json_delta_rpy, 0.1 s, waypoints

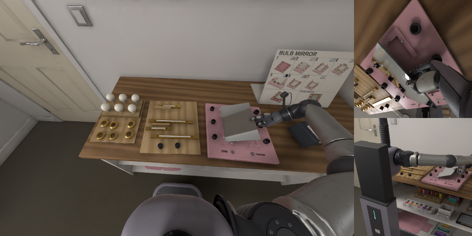R 472 -356 80, 2 99 -16, 1 -17 -99, 0, tips 12 35 102, 19 45 104, 5 46 103, -9 37 47. Base. Head 3 56. Camera 122 1 581, 56 4 -83, 6 -100 0

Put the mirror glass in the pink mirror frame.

{"arm": {"position": {"x": -0.8, "y": -0.2, "z": -2.3}, "rotation": {"roll": -3.6, "pitch": -0.1, "yaw": -0.2}, "grip": 0.01, "thumb": {"thumb_x": 1.4, "thumb_y": 21.5, "thumb_z": -11.5}, "index": {"index_x": 0.0, "index_y": -2.0, "index_z": -0.5}, "middle": {"middle_x": -0.8, "middle_y": -7.1, "middle_z": -3.0}, "ring": {"ring_x": 0.0, "ring_y": 0.0, "ring_z": -1.0}}, "base": {"forward": 0.1, "left": 0.0, "turn_left": 0.0}}
